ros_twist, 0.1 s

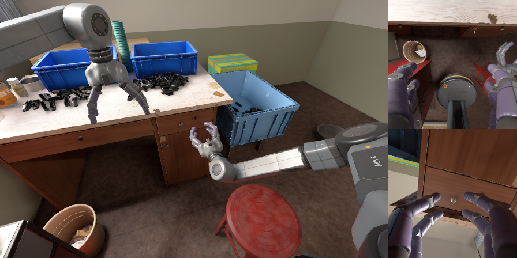R 732 -250 59, 100 -1 0, 1 97 -26, 50, tips 22 -34 175, 22 35 176, -22 32 176, -22 -32 176. L 663 81 288, 0 0 -100, 0 -100 0, 151, tips 22 88 176, 22 -88 176, -22 -88 176, -22 88 176. Camera 131 -25 622, 72 -22 -66, -29 -96 0

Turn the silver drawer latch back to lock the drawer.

right_twist: {linear: {x: -0.129, y: -0.003, z: 0.001}, angular: {x: 0.00, y: 0.00, z: 0.00}}
right_gripper: {position: 0.047}
right_thumb: {thumb_x: 0.000, thumb_y: 0.016, thumb_z: 0.010}
right_index: {index_x: 0.000, index_y: 0.000, index_z: 0.000}
right_middle: {middle_x: 0.000, middle_y: 0.000, middle_z: 0.000}
right_ring: {ring_x: 0.000, ring_y: 0.000, ring_z: 0.000}
left_twist: {linear: {x: 0.000, y: -0.001, z: 0.000}, angular: {x: 0.00, y: 0.00, z: 0.00}}
left_gripper: {position: 0.151}
left_thumb: {thumb_x: 0.000, thumb_y: 0.000, thumb_z: 0.000}
left_index: {index_x: 0.000, index_y: 0.000, index_z: 0.000}
left_middle: {middle_x: 0.000, middle_y: 0.000, middle_z: 0.000}
left_ring: {ring_x: 0.000, ring_y: 0.000, ring_z: 0.000}
